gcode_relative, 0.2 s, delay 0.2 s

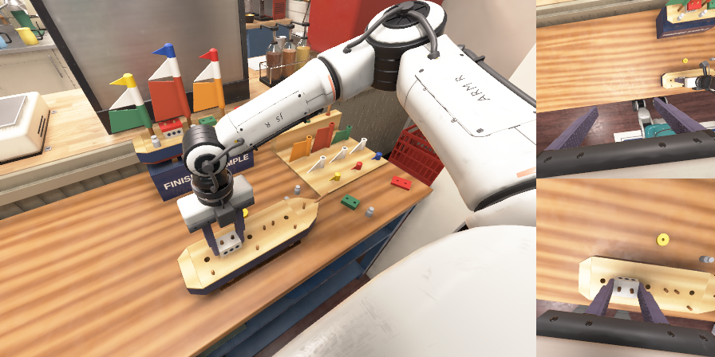R 410 -105 91, -1 0 -100, -1 -100 0, 51. L 433 270 516, 0 0 -100, 0 -100 0, 128. Base. Head -32 44. Camera 139 -44 548, 61 -38 -69, -53 -85 0

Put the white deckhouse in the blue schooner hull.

T1 G91 G1 X0.0 Y0.0 Z-0.4 A0.0 B0.0 C0.0 S64.0
